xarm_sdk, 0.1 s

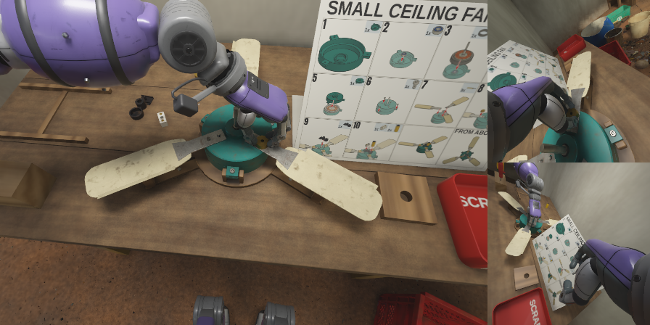R 364 -416 323, 0 -1 -100, 74 67 0, 16, tips 17 25 106, 17 69 108, 6 44 74, -10 40 66. L 420 -3 94, 1 0 -100, -6 100 0, 16, tips 19 -33 123, 24 -65 125, 5 -62 124, -10 -41 57. Base. Head 6 61. Camera 160 6 468, 48 5 -88, 10 -100 0
right.set_servo_cartesian([364.4, -415.8, 322.9, -179.9, 0.4, 132.3])
right.set_gripper_position(140)
right.move_thumb(16.7, 25.3, 106.2)
right.move_index(17.3, 68.7, 107.9)
right.move_middle(6.3, 43.5, 74.0)
right.move_ring(-9.9, 40.5, 66.0)
left.set_servo_cartesian([420.0, -2.6, 94.2, 179.8, 0.5, -176.8])
left.set_gripper_position(145)
left.move_thumb(19.0, -32.5, 123.3)
left.move_index(24.1, -65.3, 125.5)
left.move_middle(5.4, -62.4, 124.3)
left.move_ring(-9.8, -41.1, 57.1)
base.move(0.0, 0.0, 0.0)
head.move(5.6, 61.3)

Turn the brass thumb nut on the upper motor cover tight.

right.set_servo_cartesian([364.1, -415.6, 323.1, -179.9, 0.4, 132.3])
right.set_gripper_position(142)
right.move_thumb(16.6, 25.3, 106.1)
right.move_index(17.3, 68.6, 107.9)
right.move_middle(6.3, 43.1, 73.6)
right.move_ring(-9.9, 40.5, 66.1)
left.set_servo_cartesian([417.8, -2.9, 93.3, 180.2, 0.1, -182.3])
left.set_gripper_position(13)
left.move_thumb(14.4, -48.3, 118.1)
left.move_index(22.2, -52.5, 121.5)
left.move_middle(5.7, -56.2, 121.7)
left.move_ring(-9.8, -41.2, 56.9)
base.move(0.0, 0.1, 0.0)
